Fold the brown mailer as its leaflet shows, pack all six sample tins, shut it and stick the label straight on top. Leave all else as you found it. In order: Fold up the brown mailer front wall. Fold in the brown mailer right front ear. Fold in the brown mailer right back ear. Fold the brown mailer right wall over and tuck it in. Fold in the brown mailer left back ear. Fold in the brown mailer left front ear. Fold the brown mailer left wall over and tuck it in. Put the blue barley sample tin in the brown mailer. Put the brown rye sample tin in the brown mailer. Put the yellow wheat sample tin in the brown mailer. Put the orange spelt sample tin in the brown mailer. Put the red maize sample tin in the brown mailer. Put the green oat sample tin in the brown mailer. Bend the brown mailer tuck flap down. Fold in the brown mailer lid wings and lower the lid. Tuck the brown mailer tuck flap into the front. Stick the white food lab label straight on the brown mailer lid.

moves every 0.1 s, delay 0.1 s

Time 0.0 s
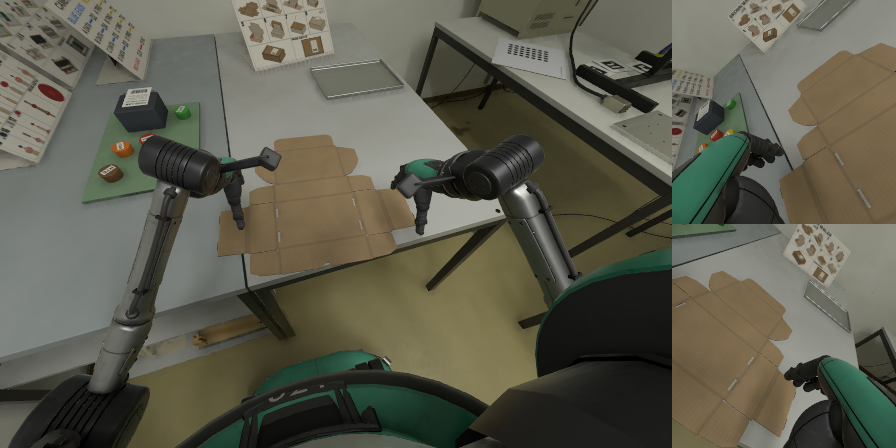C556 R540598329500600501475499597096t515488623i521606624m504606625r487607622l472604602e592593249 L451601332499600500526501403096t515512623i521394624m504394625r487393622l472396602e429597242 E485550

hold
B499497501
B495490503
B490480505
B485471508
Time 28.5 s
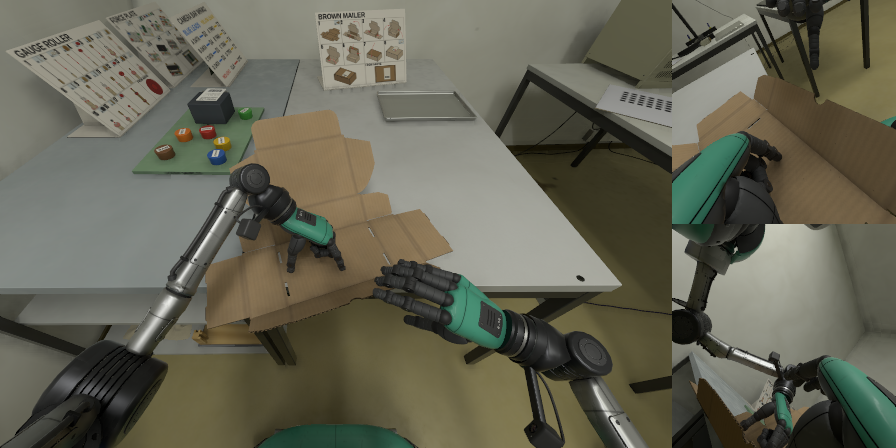C548 R527592290423551539447415505096t515488623i521605624m504606625r487607621l472604602e589590192 L489613321500598481400499497064t518507624i515399625m506457575r490460566l479461560e430592263 E500534

Lt505488502
R502501501 Lt503488502
Lt502488502
R498501500 Lt502488502
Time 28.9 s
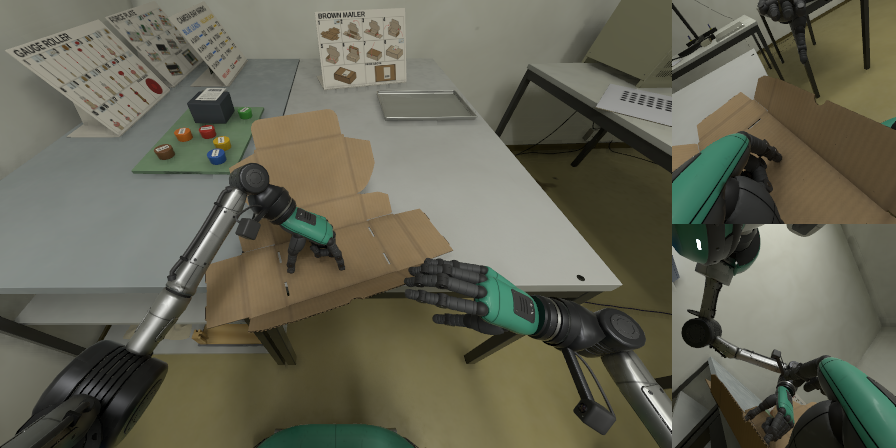C548 R536593291422555530444417504096t515488623i521605624m504606625r487607621l472604602e596588197 L489613321500598481400500497063t519506624i515401625m506457575r490460566l479461560e430592262 E500534

R489502495501502501500 Lt501488502
R479504489502505503500 L498511497498500500500
R473505486502507503500 L498511495498502500500t500487502i500512502
R472504486502508503500 L497510493498504500500t499488502
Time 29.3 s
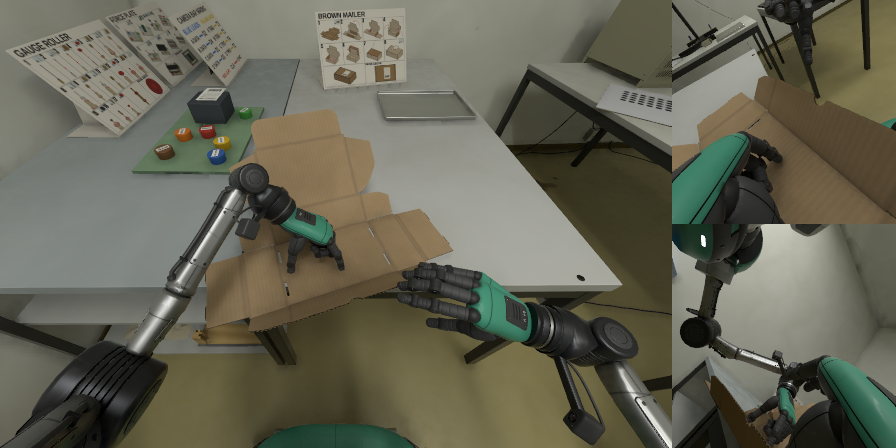C549 R532594289422553533446416505096t515488623i521605624m504606625r487607621l472604602e592588193 L489613321500598480400500497062t519506625i515401625m506457575r490460566l479461560e429592262 E500534

R473504486502508503500 L497511491499508500500t499488502
R473504486502508504500 L497511490499510500500t499488502
R473505486502507504500e475493476 L498511488498512500500t499490501i503509502e496498501
R473505486503507503500e476491477 L498511487498513500500t499490501i504507502e491495503
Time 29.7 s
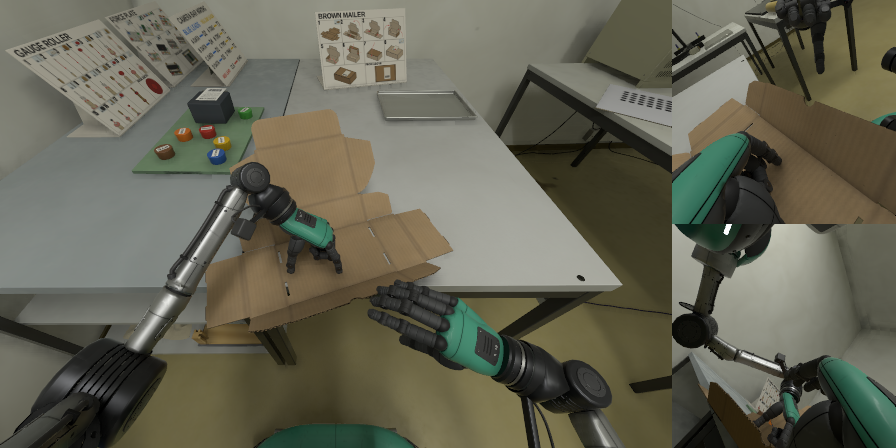C548 R521596283424548544450414508096t515488623i521605624m504606625r487607621l472604602e581587181 L488613319499598481400500506058t517504625i513404626m506457575r490460566l479461560e429592263 E500534

R473504486503507503500 L498512488498514500500t499491501e488493505
R475504487502507503500e480489481 L498512488498513501500i504504502e489493505
R484503492e491492489 L498512489497511501500i504503501e492494504
R494501497e499497497 L498511491497508501500i504503501e494496502
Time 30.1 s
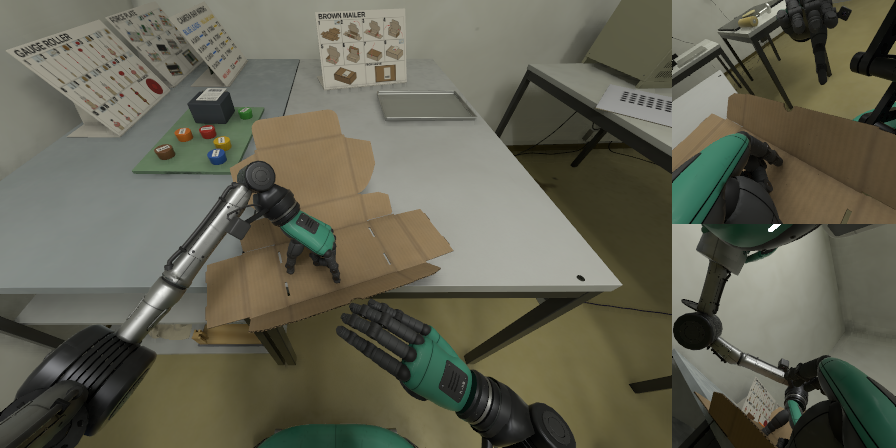C548 R510598277427543553455411510096t515488623i521605624m504606625r487607621l472604602e571583172 L488613316495598482403500524058t515504625i514405626m506457575r490460566l479461560e425588266 E500534

L498511493497505500500i504502501e496499500
Lt502491502
R500500501500500500500 Li502501501
hold
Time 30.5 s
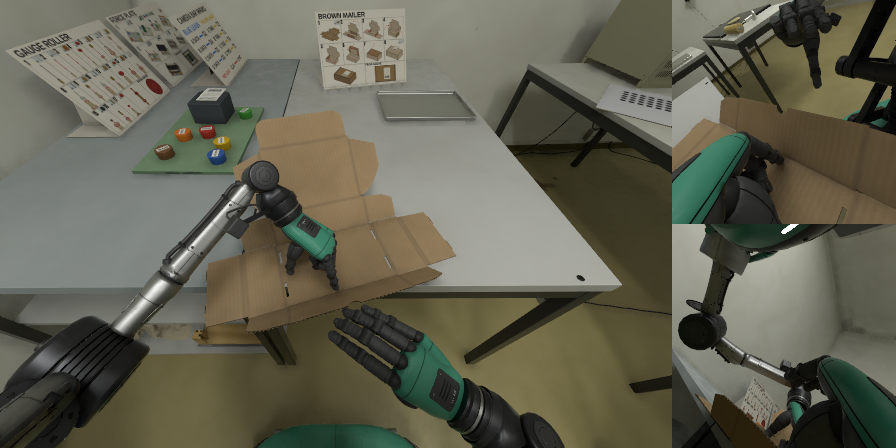C548 R508598276427542554456411510096t515488623i521605624m504606625r487607621l472604602e571582171 L487613314493598482405499531059t513504625i517404627m506457575r490460566l479461560e424586268 E500534

L499511497t503491501i501500499
Lt504492501i501499499
R503499502t500508502i500497501m500497500r500497500l500498501 L498510497i501498498
R518496513498498498500t500513501i500492501m500492500r500491500l500494503 L497503498499498498500t504492502i500497498
R535492525496495497500t500516501i500489501m500488500r500488500l500492504 L495496500501495497500i500497497
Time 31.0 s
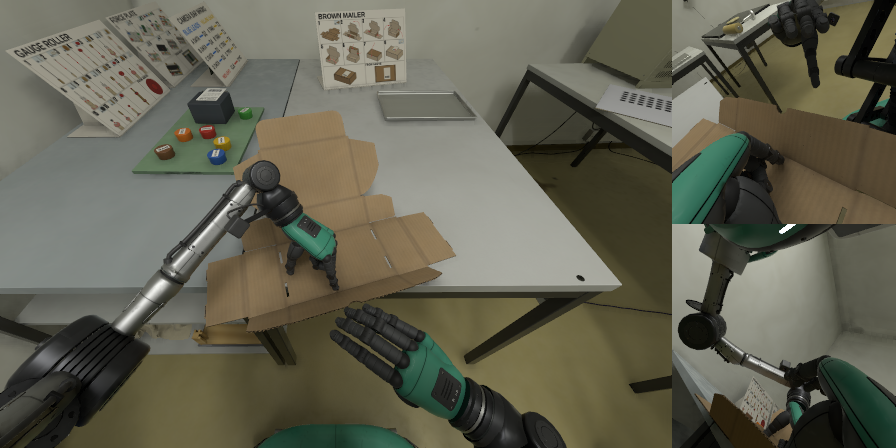C548 R509598277427543554456411510096t515491624i521604625m504605625r487605621l472603603e571582171 L487613314493598482405499531059t513504625i517403626m506457575r490460566l479461560e424586268 E500534

R545489530496493496500t500512500i500488500m500488500r500488500 L493493503504490496500t505495501i499497498
R547489530496493495500t500511500i500489500m500488500r500488500l500496502e540508536 L492492506506486495500t501501500i498498500
R546489529496494495500t500513500i500489500m500488500r500488500l501493503e540503537 L491493508507484494500t498507499
R545489530496495495500t500513500i500489500m500488500r500488500l501489503e537500538 L490494508507484494500
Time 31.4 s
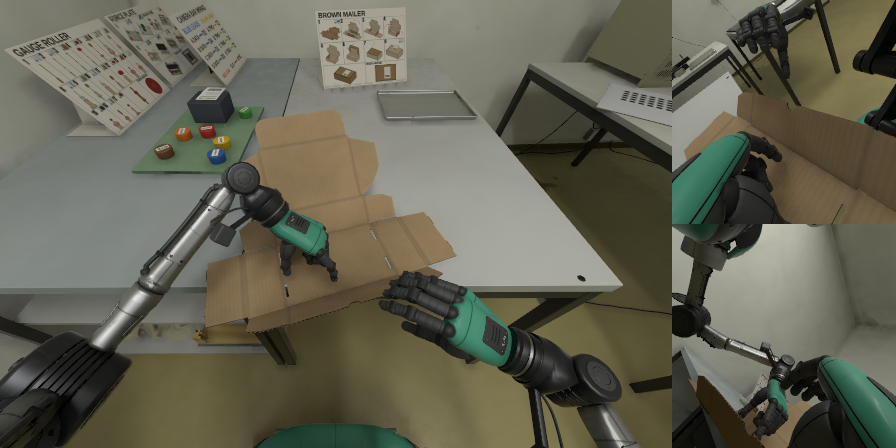C549 R528593288426550544449415511067t515508624i521589626m504590625r487590621l472596607e585587183 L485610316501599488401503516055t517499626i515400625m506457575r490460566l479461559e419588263 E500534

R543491534495495495500t500505500i500489500m500488500r500488500l501484502e534499541 L490498508507485494500t498505499
R539492538494496494500t500502500i500494500m500495500r500495500l500487501e533496545 L492501507507486495500t499502499
R531494544493499492500t500502500i500495500m500495500r500495500l499496500e532491548 L495506505505491497500
R522497549492501490500t500502500i500497500m500497500r500497500l500497500e529487551 L499509501
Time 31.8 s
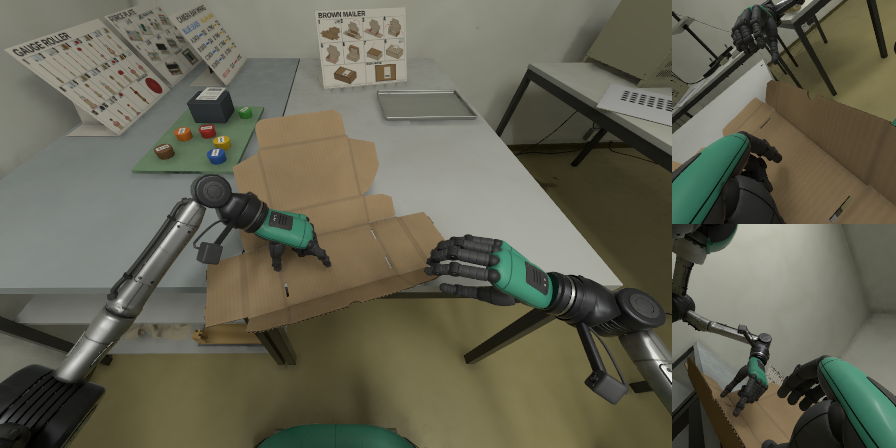C549 R545589303427559535442420514047t515516624i521577626m504578625r487578621l473579609e600586201 L481609319510600500401510495061t515505625i515401625m506457575r490460566l479461559e414590255 E500534

R514501552491503489500t500503500e524485553 L500507500
R510503553491504489500t501508499i500494499m500497499e519483553
R507504553490505488500t500501500i500499500m500499500
R506504551490506487500
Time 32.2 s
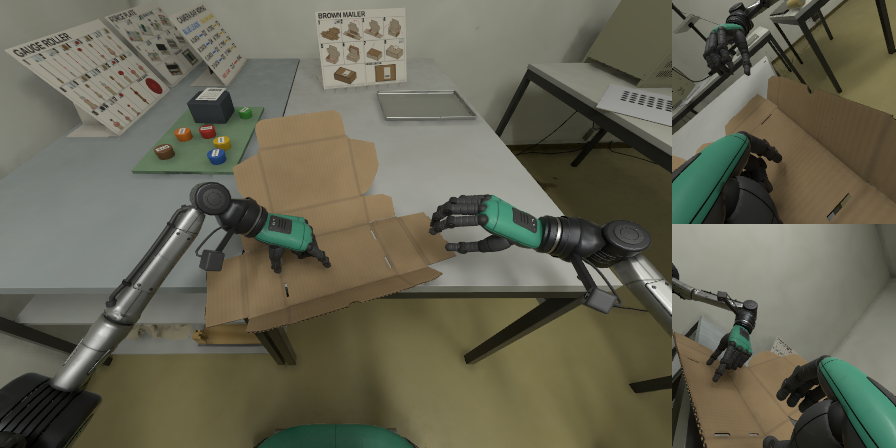C549 R551589325438573529431432526037t515521624i521572625m504574625r487575622l473577609e611580223 L481611320510599501401510495062t515506624i515401625m506457575r490460566l479461560e413591253 E500534

R503506543490508486500
R501508535490509486500
R499509528490510486500
R497509524490511486500
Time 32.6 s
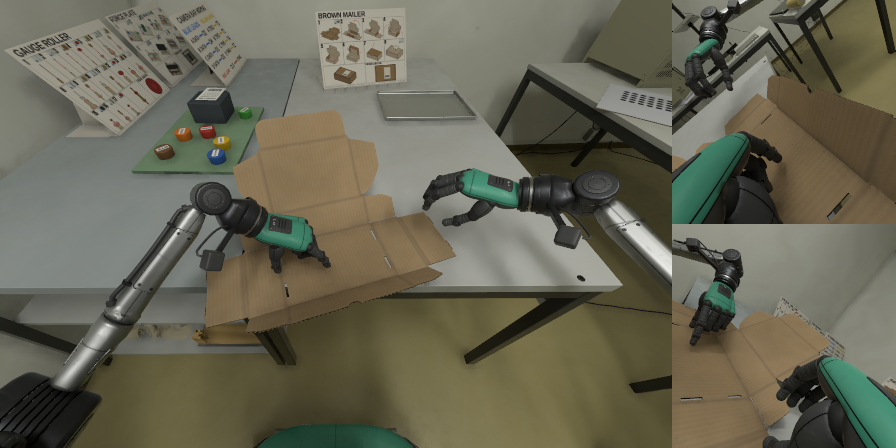C549 R554592342456587521424451543040t515519624i521574626m504574625r487575622l473577609e613573242 L481611320510600501401510495062t515506625i515401625m506457575r490460566l479461560e413591253 E500534

R496510520490511486500
R495511518491510487500
R495511517491510487500
R495510517491510487500
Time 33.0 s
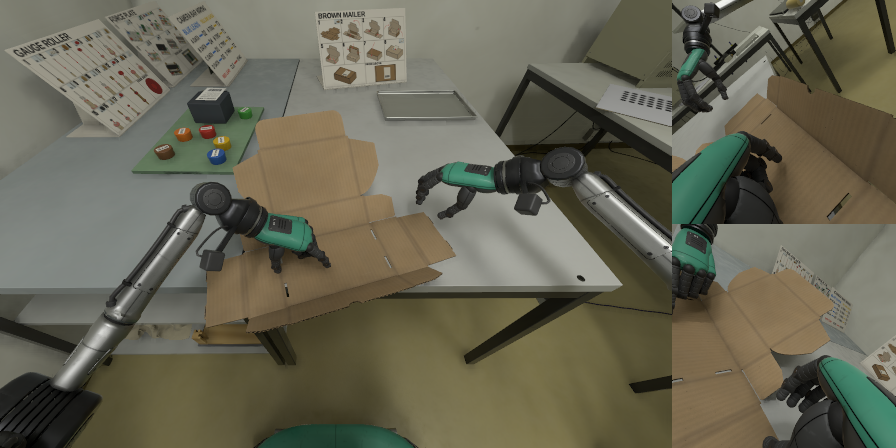C549 R554596350476596513425473560040t515519624i521574626m504574625r487575622l473577609e611569252 L481611320510600501401510495062t515506624i515401625m506457575r490460566l479461560e413591253 E500534

R496509517491511487500
R496510517490511486500
R496510517490510486500
R496512517491509487500
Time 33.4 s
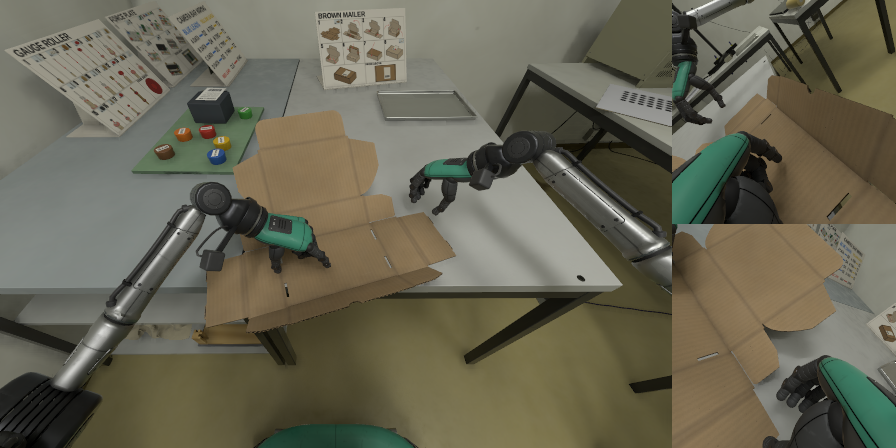C549 R553601357495600500433497574040t515519624i521574626m504574625r487575622l473577609e606567263 L481611320510600501401510495062t515506624i515401625m506457575r490460566l479461560e413591253 E500534

R497518512494507491500
R498524507497504495500
R500523502499502497500
R500516500
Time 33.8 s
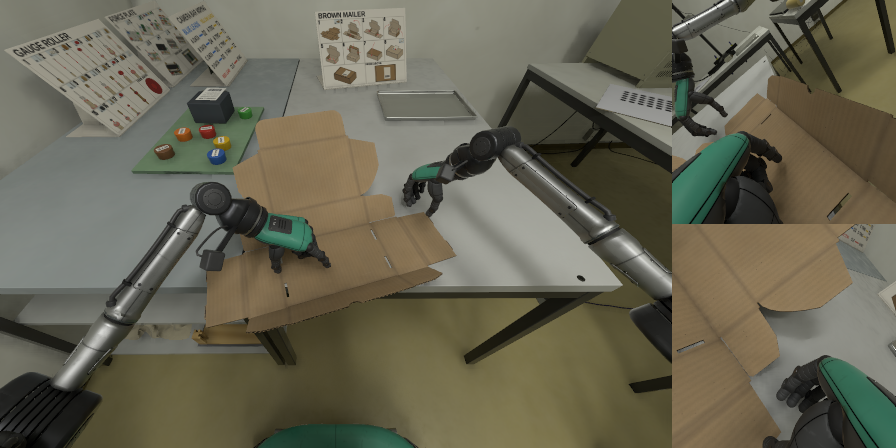C549 R553609361506599491440510579040t515519624i521574626m504574625r487575622l473577609e598567271 L481611320510600501401510495062t515506625i515401625m506457575r490460566l479461560e413591253 E500534

R500509499
hold
R500502499i500501500
hold
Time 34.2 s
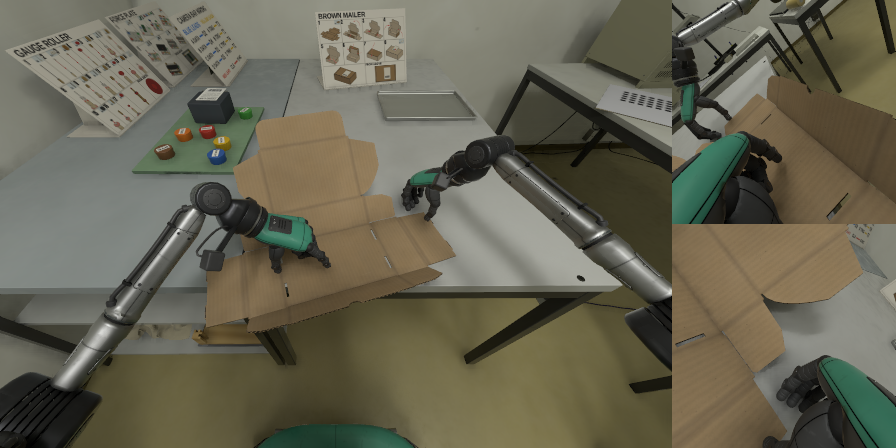C549 R553612361506599492440510580040t515519624i521573625m504574625r487575622l473577609e598568270 L481611320510600501401510495062t515506624i515401625m506457575r490460566l479461560e413591253 E500534

R500502498
R502502491i500502500 L500502500
R505502482499502500500
R509503475499505500500 Lt499501499
R511503472499508500500
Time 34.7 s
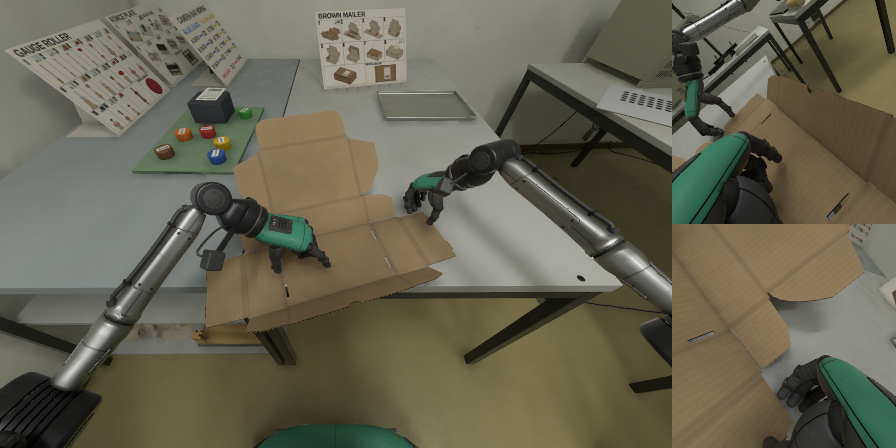C549 R554612357506599492442510581041t515519624i521576625m504574625r487575622l473577609e600569268 L481611320510600501401510495062t515506624i515401625m506457575r490460566l479461560e413591253 E500534

R511503471499509500500i500498500e523495475 L500502500
R510503470499510500500
R510503469499510500500i500497500 Lt500498501
R509503469498509500500i500497500
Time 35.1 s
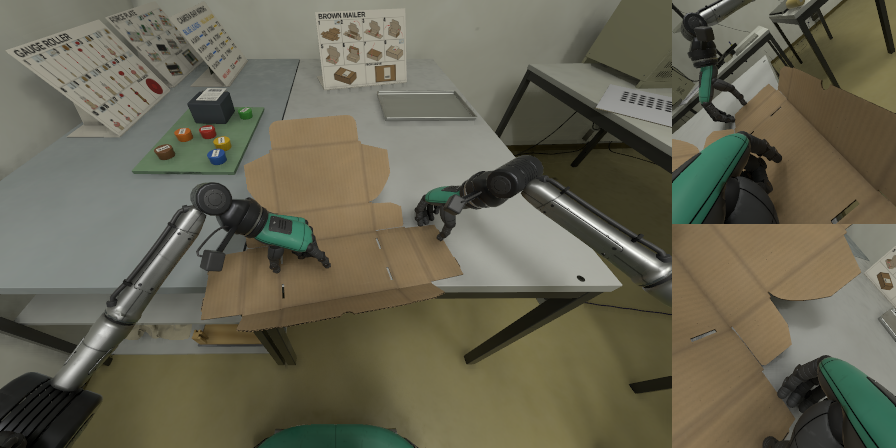C549 R558612345505600492453509588041t515519624i521576625m504574625r487575622l473577609e610567257 L481612320510600501401510495064t514508623i515401625m506457575r490460566l479461560e413591253 E500534

R507503471498508499500i500496500
R506503473498508499500 Lt500497501
R505503477499507499500
R504502482499505500500 Lt501496501
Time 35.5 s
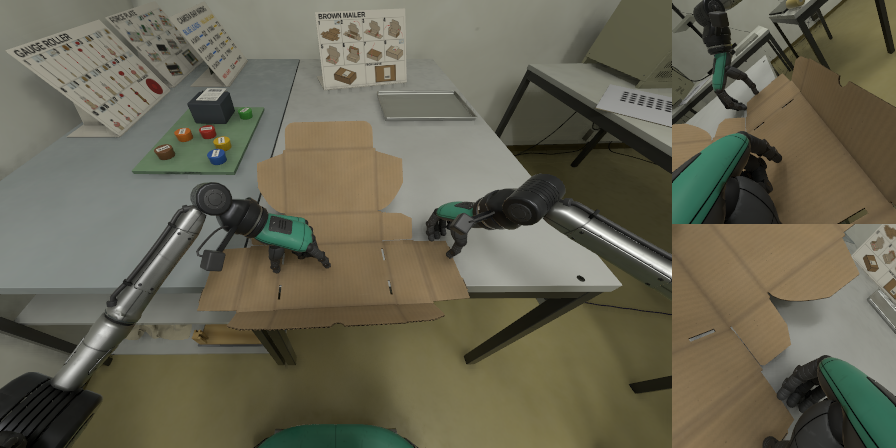C548 R561612334504600491464509593040t515519624i521574625m504574625r487575622l473577609e617564248 L481612320510600501401510495064t514508624i515401625m506457575r490460566l479461560e413591253 E500534

R502502489498503500500i501498500 Lt501496501
Lt501496501
hold
Lt501495501
R500500499t500497500i500502500m500503500r500503500l500503500 L501501500499500499500
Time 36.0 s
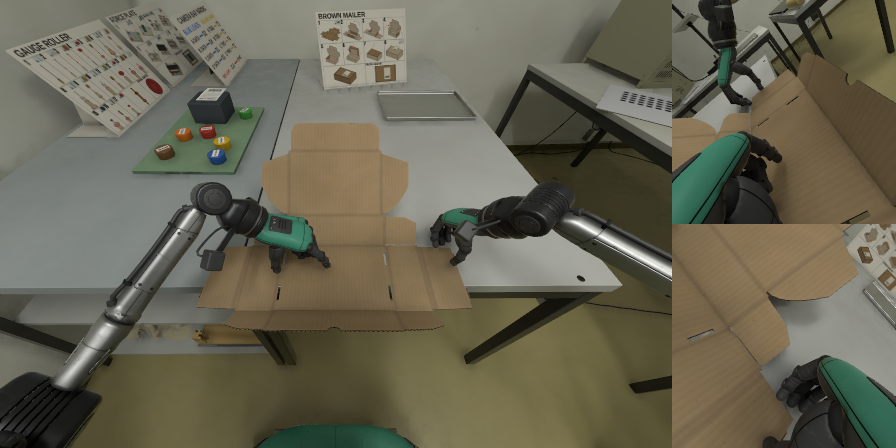C549 R561612330503600491468510594040t515519624i522573625m504574625r487575622l473577609e619562245 L481611320509600501401510495063t515507624i515401625m506457575r490460566l479461560e413591253 E500534

R500488499t500492500i500509501m500508500r500508500l500508500 L504496501496501501500
R500476499t500487500i500517500m500514500r500513500l500513499 L508492502492503503500
R500479500t500483500i499520500m500517500r500517500l500515497 L513494505488504505500t500499500
Rt500482500i499518499m500518500r500518500l499515495 L515500506486504506500t500502499
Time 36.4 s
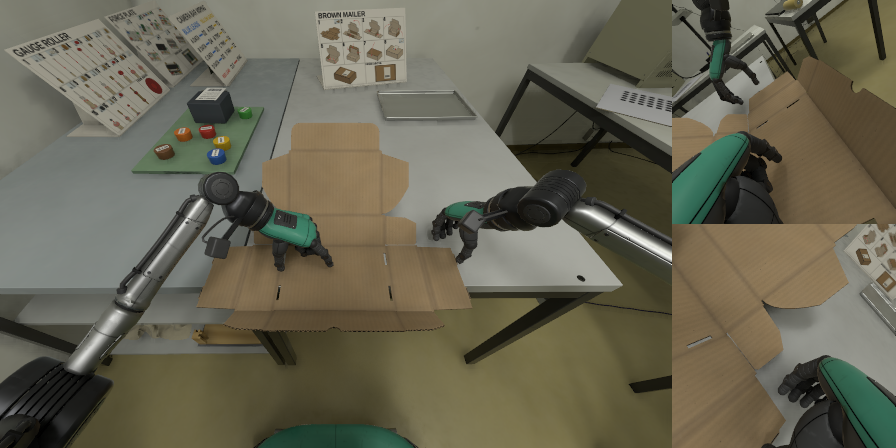C549 R561606330503599490468510594060t515510625i522585626m504584625r487585622l473587609e619560245 L483610320506600493400506496059t515503625i515401625m506457575r490460566l479461560e415590257 E500534

R500499500t500482499i500516499m500518500r500518500l499514494 L512507504489504505500t500503499
Rt500487499i500511499m500513500r500510500l499510495 L506511502494502503500
Rr500507500 L502513500498501501500
Rt500497499 L500512500
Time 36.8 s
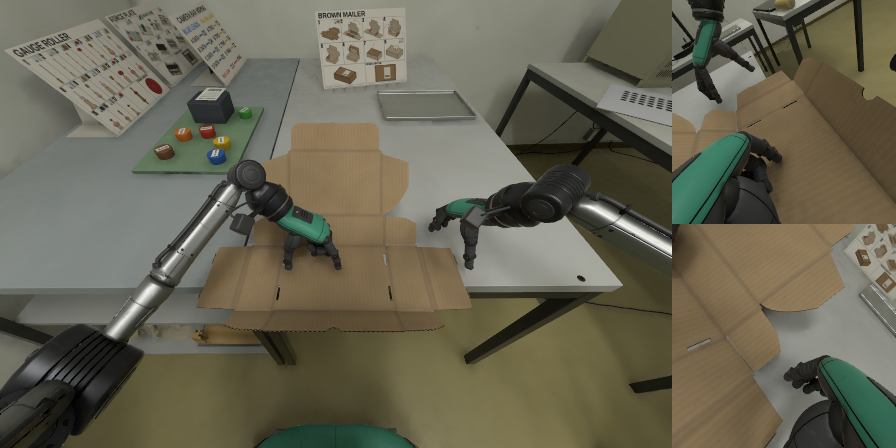C549 R561605330503599490468511594096t515489623i521605624m504605626r487604622l472603603e619560245 L487613321500598479400500500062t516506624i515401625m506457575r490460566l479461560e422587265 E500534

Rl501500500 L499512499
Rl501499501 Lt498499501
hold
Rl500501500 Lt498498501i500499500
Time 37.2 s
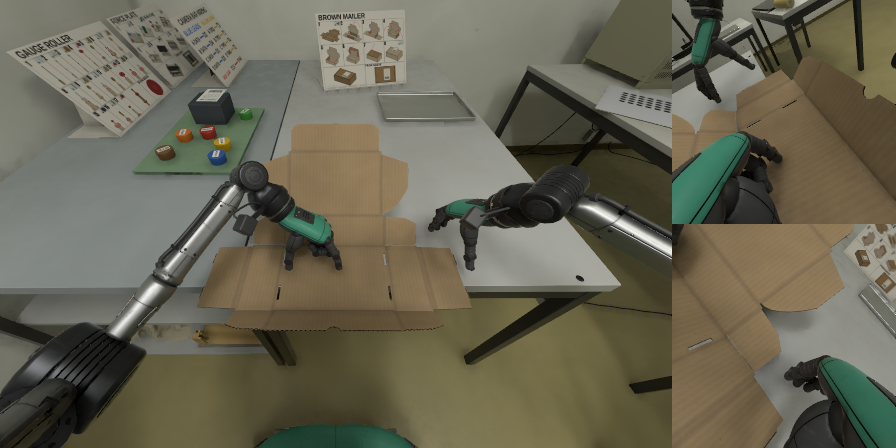C548 R561605330503599490468511594096t515488623i521606624m504606626r487607622l472604603e619560246 L488613322500598480400500501062t516507624i515402625m506457575r490460566l479461560e423587266 E500534

hold
Lt497498500
R500499502
Li500498500
Lt496498500
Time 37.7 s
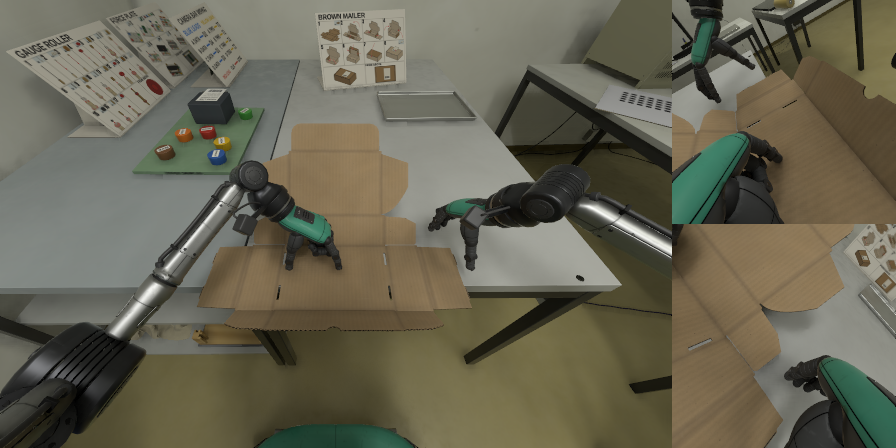C548 R561605330503599490468511594096t515487623i521606624m504606626r487607622l472603603e619560246 L487613322499598480400500500062t516506625i515402625m506457575r490460566l479461560e423587266 E500534

hold
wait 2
Lt495498500i499498499
Re495514498
Re489526496 Lt495497500
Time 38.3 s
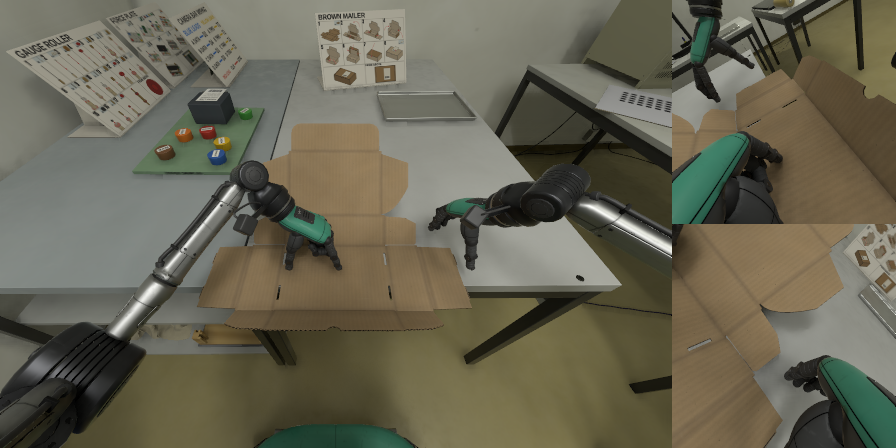C548 R561605330503599490468511594096t515487623i521606624m504606626r487607622l472603603e619560246 L487613322499598480400499500062t516506624i515401626m506457575r490460566l479461560e423587266 E500534

R499501501500500500500e485532495
Re482532496 Lt495497500
Re479533496
R500500502e475533497
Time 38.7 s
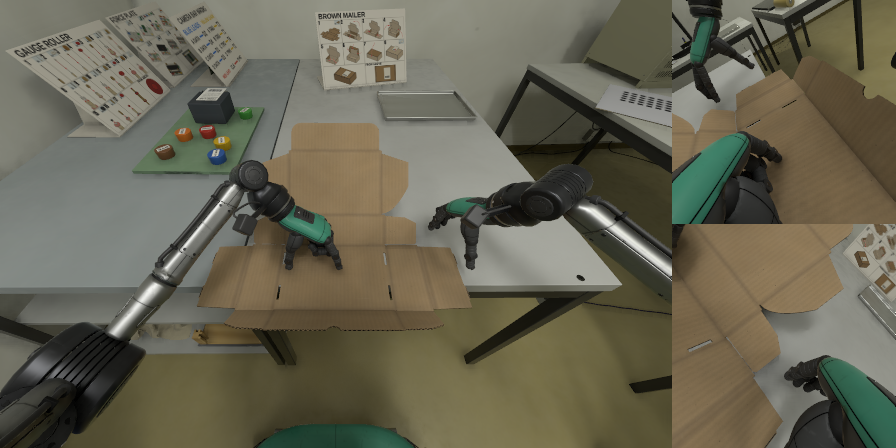C548 R561604330503599490468510594096t515487623i521606624m504606626r487607622l472603603e614571244 L487613322499598480400499500063t516506624i515401625m506457575r490460566l479461560e423587266 E500534

Re472532498
Re474527499 Lt495496500
hold
Lt494496501i500499500
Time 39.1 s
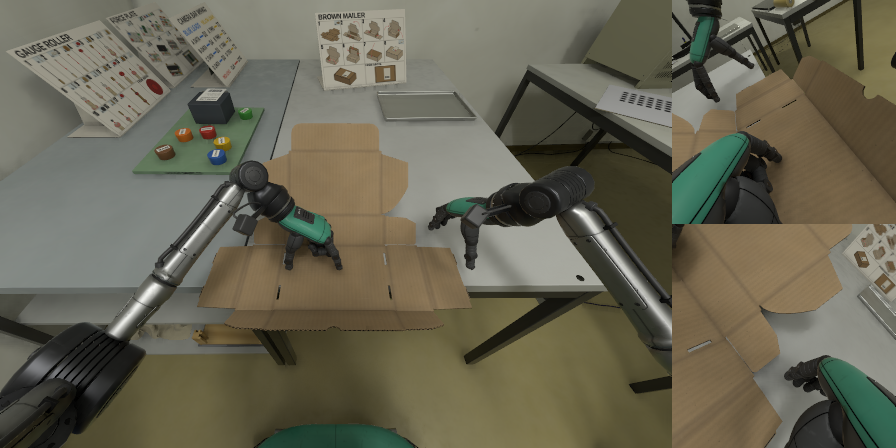C548 R561604330503599490468510594096t515487623i521606624m504606626r487607622l472603603e603585243 L487613322499598480400499500063t516506624i515400625m506457575r490460566l479461560e423587266 E500534

hold
hold
hold
R499497495505496503500
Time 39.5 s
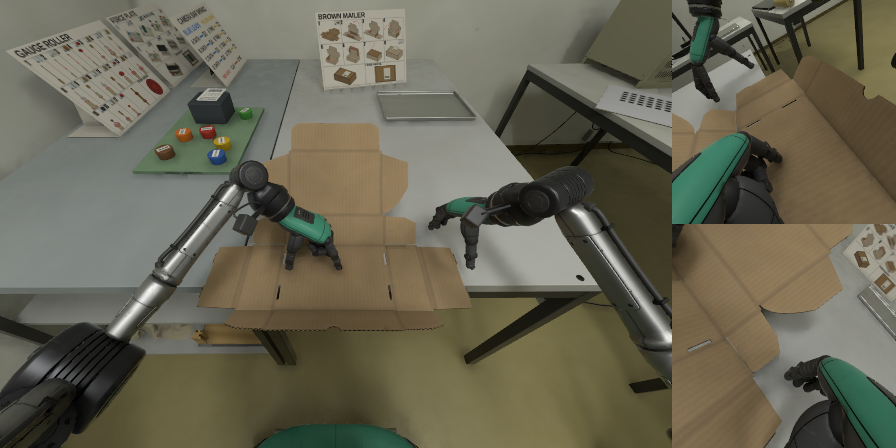C548 R561604330504599490468510594096t515487623i521606624m504606626r487607622l472603603e602585243 L487613322499598480400499500062t516506625i515401626m506457575r490460566l479461560e423587266 E500534

R499493490511493507500 Lt494496500
R499491486514491509500 Li500498499
R499490487514491509500
R499491487514490509500e498505462
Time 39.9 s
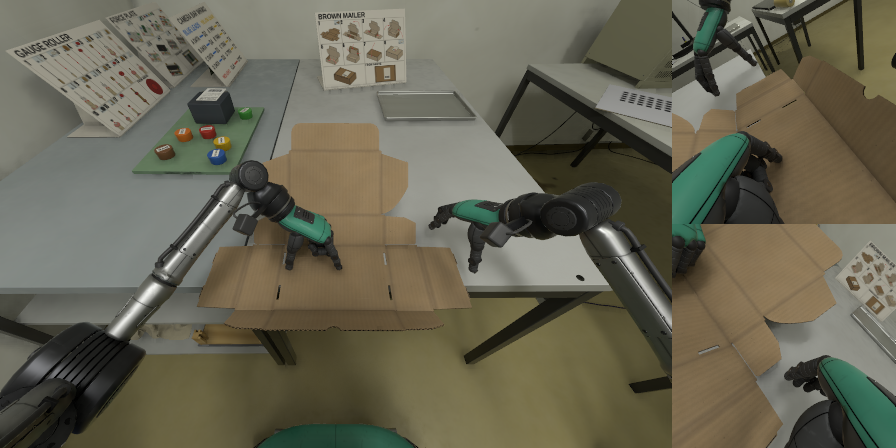C548 R561602327496600503459495591096t515487623i521606624m504606626r487607622l472603603e605586233 L487613322499598480400499500062t515506625i515401626m506457575r490460566l479461560e423587266 E500534

R499491488514490508500
R499492488514491508500 Lt493496499
R499492488514491509500
R499492488513491509500 Li500499500
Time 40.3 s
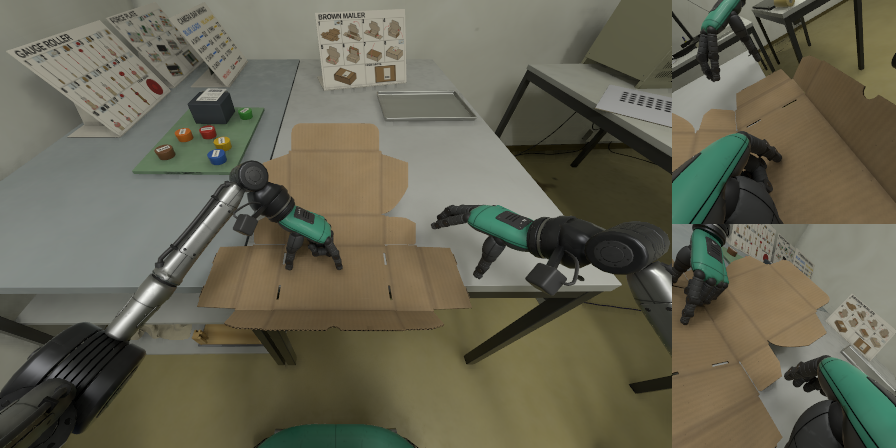C548 R560597322483596523449472581096t515487623i521606624m504606626r487607622l472603603e603588217 L487613322499598480400499500062t515506624i515400625m506457575r490460566l479461560e423587266 E500534

R499492488513491508500
R499492488514490508500 Lt494495501i501500500
R499492487514490509500
R499492488513491509500
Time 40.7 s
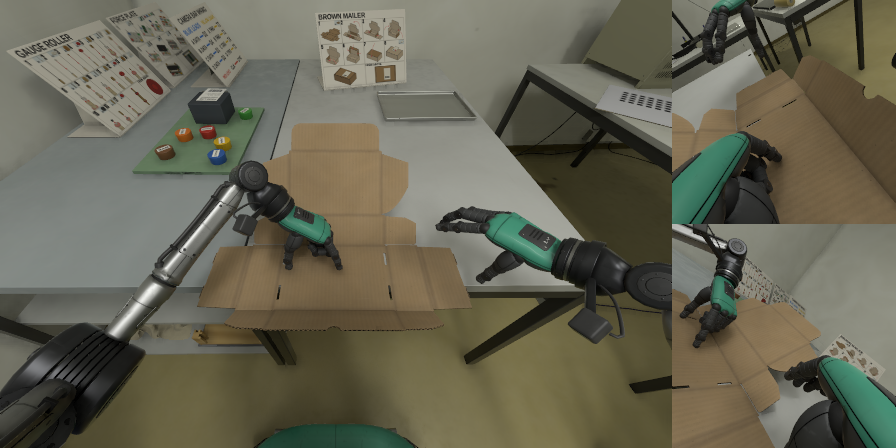C548 R559593317468587538443450565096t515487623i521606624m504606626r487607622l472603603e599589205 L487613322499598480400499500063t515506624i515400625m506457575r490460566l479461560e423587266 E500534

R498493488513491509500 Lt493495501
R496494487514490508500
R495493486514490508500 Li500501500
R493494484514490509500
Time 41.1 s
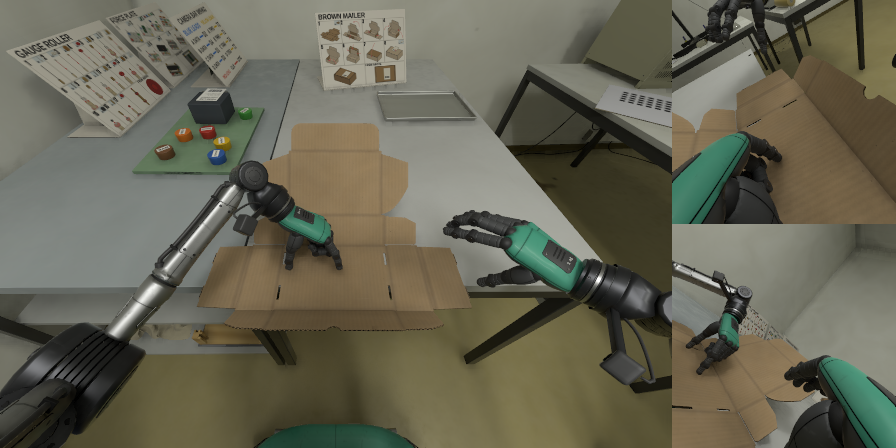C548 R557589311452572549443431546096t515487623i521606624m504606626r487607622l472603603e590593199 L487613322499598480400499500063t515506624i515400625m506457575r490460566l479461560e423587266 E500534

R491495482514490509500 Lt493495500
R485496478513490509500 Li500501501
R480497474512490508500
R472502469510492507500e482494475 Lt493494500
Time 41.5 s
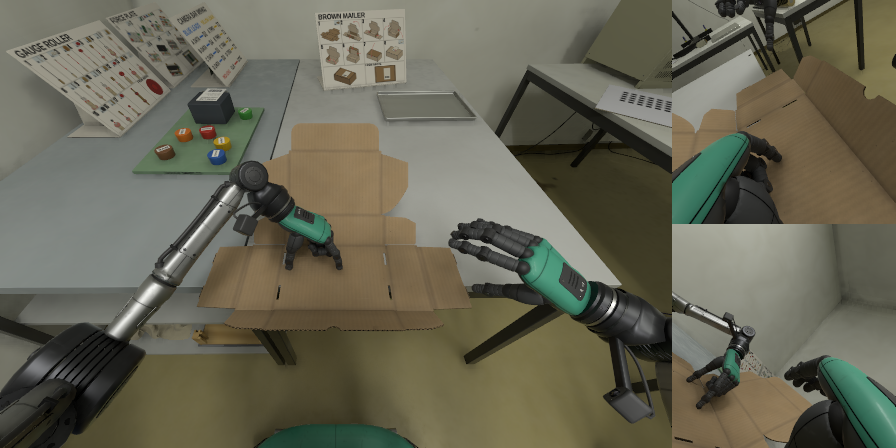C548 R553586303437554555448417522096t515487623i521606624m504606626r487607622l472603603e579596195 L487613322499598480400499500063t515506624i515400625m506457575r490460566l479461560e423587266 E500534

R465506466507494506500e491484465
R460509465502496504500e494477461
R458511467e497474463
R457513474499498502500e503476472 Lt493494501i501501500
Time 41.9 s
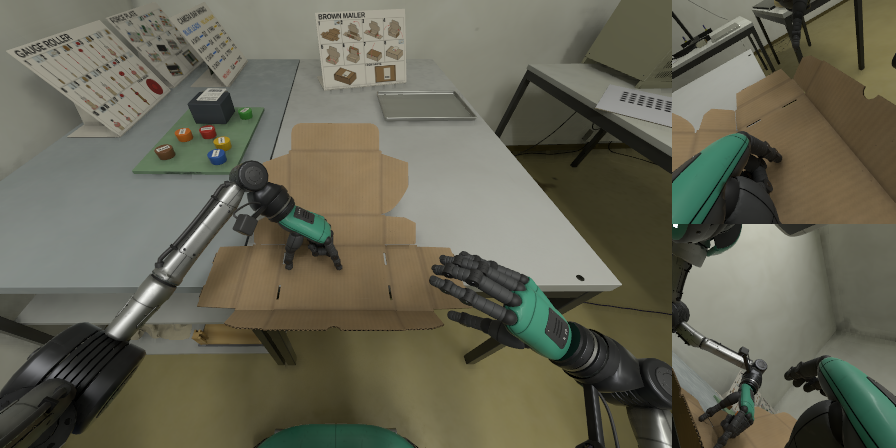C548 R540587289428543555454412509096t515487623i521606624m504606626r487607622l472603603e573591182 L487613322499598480400499500062t515506624i515400626m506457575r490460566l479461560e423587266 E500534

R457515482e504484483
R459514490499499501500e498493492
R461514494
R462513497e493503500
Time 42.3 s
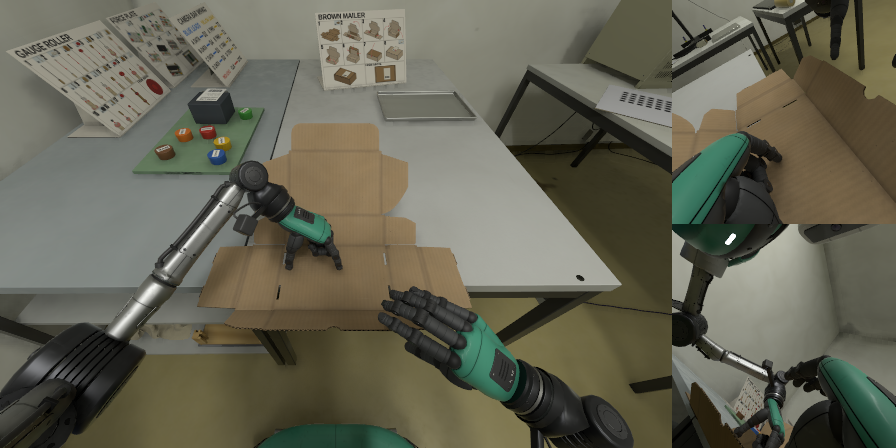C548 R522593280427542554456411509096t515487623i521606624m504606626r487607622l472603603e573583173 L487613322499598480400499500063t515506624i515400625m506457575r490460566l479461560e423587266 E500534

R462512499499499500500e502504505
R466510506e505509512 Lt492493500
R471505514e500515517
R479499521500500499500e500519522
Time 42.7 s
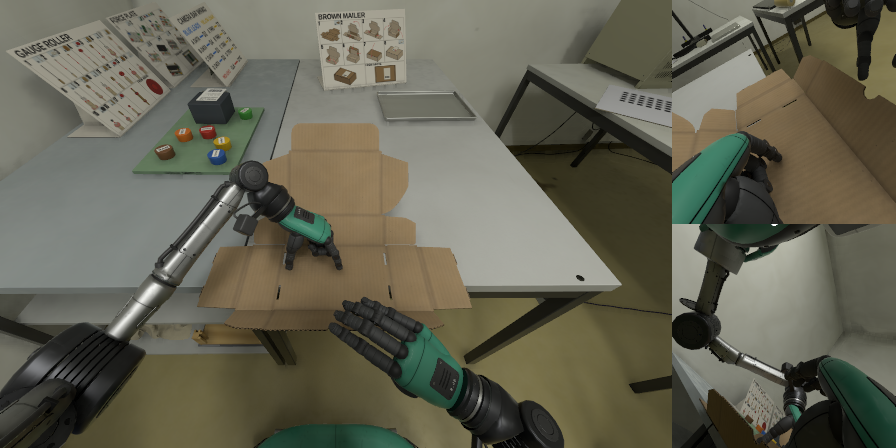C548 R507597279426542553456411510096t515487623i521606624m504606626r487607622l472603603e572586175 L487613322499598480400499500062t515506624i515400625m506457575r490460566l479461560e423587266 E500534

R485491525501500498500 Li500502501
R491484526502501496500
R495481526502502495500
R498483527503502495500
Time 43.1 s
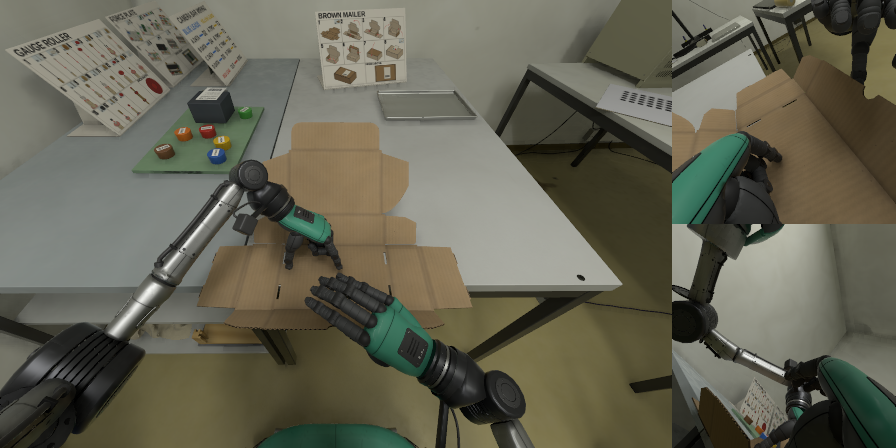C549 R500594288428543554454412509096t515487623i521606624m504606626r487607622l472603603e573592184 L487613322499598480400499500062t515506624i515400626m506457575r490460566l479461560e423587266 E500534

R498487527503502495500t499502501 Lt493493501
R499492519 Li501502500
R500497509501501499500t495505502
Rt493506502
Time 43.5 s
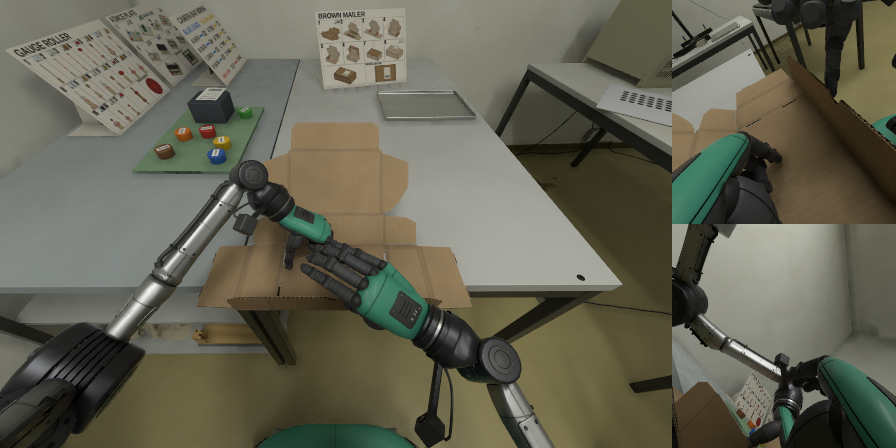C549 R499588297432546557449415507096t520484622i521606624m504606626r487607622l472603603e576597194 L487613322499598480400499500062t515506624i515401626m506457575r490460566l479461560e423587266 E500534

Rt492507502
Rt492507502
Rt491507502 Lt493492501
Rt492507502
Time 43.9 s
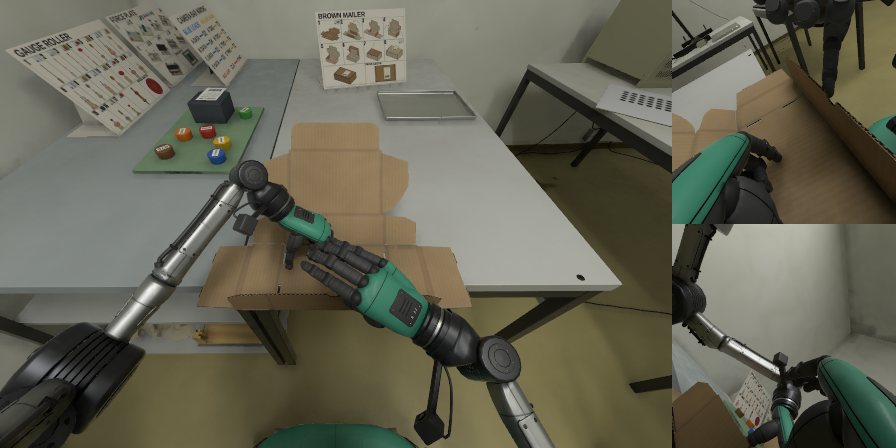C548 R499588298432546558449414507096t518486622i521606624m504606626r487607622l472603603e576597194 L487613322499598480400499500063t515506624i515400625m506457575r490460566l479461560e423587266 E500534

Rt492507502 Li501503501
Rt492506501
Rt493506501 Lt493492500
hold
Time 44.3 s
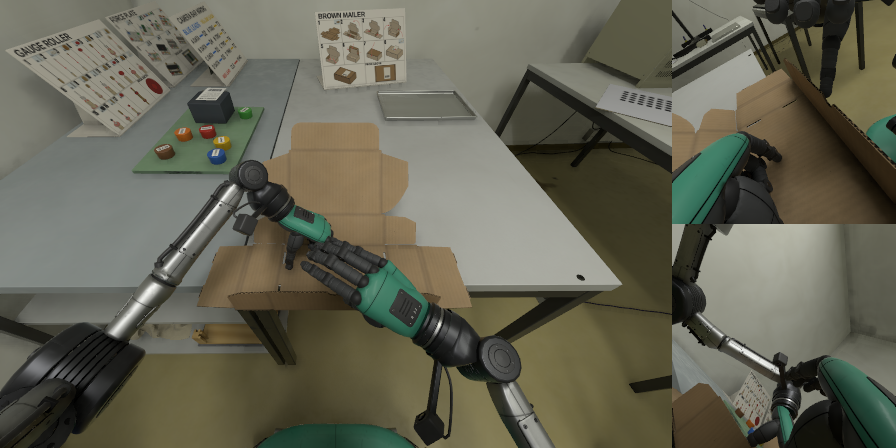C548 R499588298432546558449414508096t515488623i521606624m504606626r487607622l472603603e576597194 L487613322499598480400499500062t515506625i515400625m506457575r490460566l479461560e423587266 E500534

Li501504501
R500501504
R500504513502500498500t495504501 Lt493492501
R502509524503501496500
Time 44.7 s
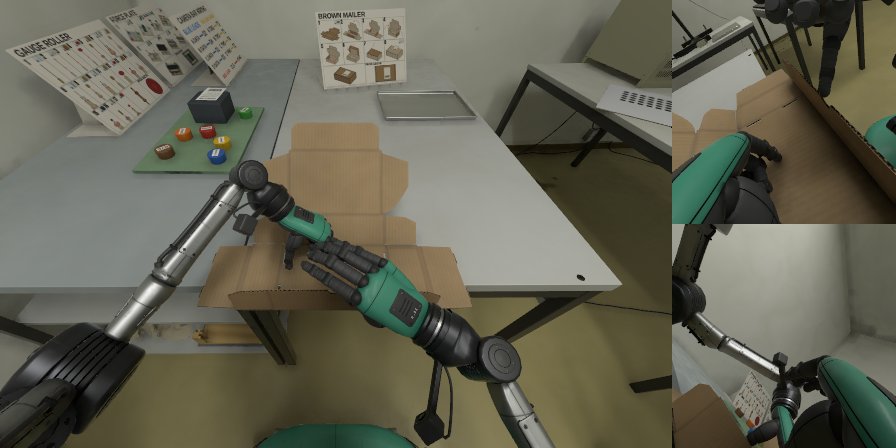C548 R499588298432546558449414508096t514489623i521606624m504606626r487607622l472603603e576597195 L487613322499598480400499500063t515506624i515400625m506457575r490460566l479461560e423587266 E500534

R505514528503502495500t495502500
R508516527503502495500
R507512518t495497499
Rt496495498 Li500505501
